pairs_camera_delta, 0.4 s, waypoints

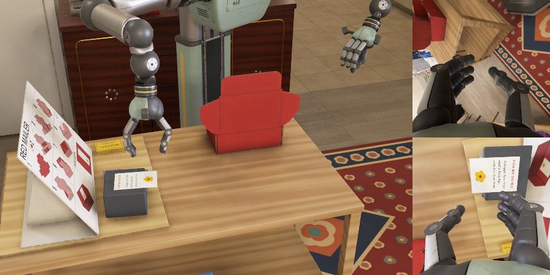R -161 29 1511, 0 96 27, -99 4 -13, 63, tips 0 -41 145, 23 39 147, 0 39 147, -23 39 147. L 522 -258 1980, -44 90 1, 55 26 79, 27, tips 0 23 145, 23 -21 147, 0 -21 146, -23 -21 146. Base. Camera 934, -2 -86 -51

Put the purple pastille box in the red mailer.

R: position x=-115 y=+6 z=+46 rotation rx=+14.5 ry=-1.2 rz=-2.3 grip=+1 thumb thumb_x=+0 thumb_y=-2 thumb_z=+0 index index_x=+0 index_y=+2 index_z=+0 middle middle_x=+0 middle_y=+2 middle_z=+0 ring ring_x=+0 ring_y=+2 ring_z=+0 | L: position x=+0 y=+0 z=+0 grip=-1 thumb thumb_x=+0 thumb_y=+0 thumb_z=+0 index index_x=+0 index_y=+0 index_z=+0 middle middle_x=+0 middle_y=+0 middle_z=+0 ring ring_x=+0 ring_y=+0 ring_z=+0 | base forward=+0 left=+0 turn_left=+0.0
